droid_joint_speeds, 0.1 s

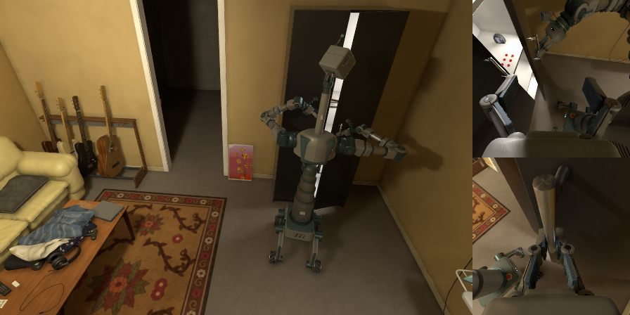R joints 19 84 -9 138 -90 44 1, 423 -225 586, 54 61 -58, 75 -66 0, 11. L joints 91 32 -37 136 -86 77 32, 304 -18 795, 24 -82 -52, -97 -25 -4, 96. Torso joints 324. Base. Camera -1646 200 1660, 80 19 -57, 23 -97 0

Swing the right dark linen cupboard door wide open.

[0.94, 1.28, -1.49, 0.13, 1.78, -1.06, -1.77, 1.00, 0.03, 0.00, 0.02, -0.01, 0.03, 0.01, 0.00, 0.00, -0.009, 0.000, 0.000, 0.00]
